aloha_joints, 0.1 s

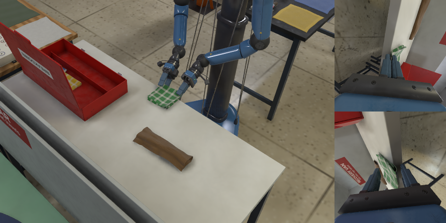R joints -40 -20 81 -92 -20 20, 406 -44 15, 86 27 -44, -45 0 -89, 56. L joints -58 -17 80 -74 -54 14, 383 57 15, 89 5 -46, 46 3 89, 6. Torso joints 827. Base. Camera 1456 917 1305, -52 -46 -72, -68 73 3
[-1.019, -0.288, 1.398, -1.291, -0.951, 0.247, 0.06, -0.692, -0.344, 1.418, -1.610, -0.349, 0.356, 0.59, 0.827, 0.000, 0.000, 0.000]

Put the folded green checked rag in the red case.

[-1.026, -0.300, 1.403, -1.309, -0.942, 0.260, 0.07, -0.699, -0.341, 1.415, -1.606, -0.354, 0.355, 0.59, 0.827, 0.000, 0.000, 0.000]
